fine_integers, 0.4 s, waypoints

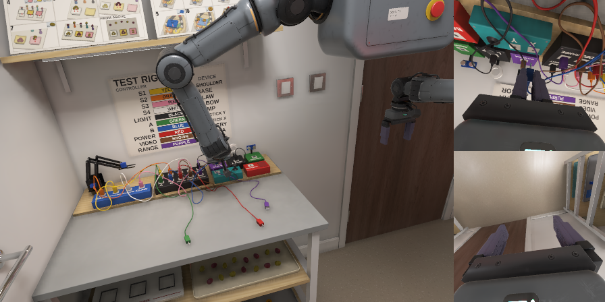R 175 -261 961, 0 0 -100, 0 100 0, 94. L 367 448 910, 78 2 -63, -3 100 0, 15. Base. Camera -687 553 1431, 90 -13 -41, -19 -98 -10
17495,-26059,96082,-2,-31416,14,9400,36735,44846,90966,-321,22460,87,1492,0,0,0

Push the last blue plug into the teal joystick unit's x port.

17473,-26036,96044,-1,-31416,1,9400,36805,44827,89598,-329,22396,110,0,3,12,0
